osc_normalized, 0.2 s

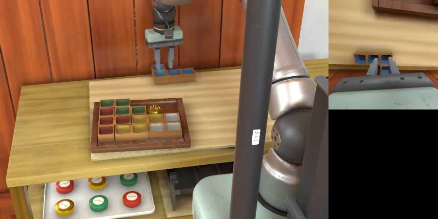R 636 196 897, 0 0 -100, -10 99 1, 30. Camera -737 407 1622, 83 -13 -54, -16 -99 -1

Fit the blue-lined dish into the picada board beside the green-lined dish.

[0.068, -0.057, -0.026, -0.002, 0.003, -0.127, 0.46]
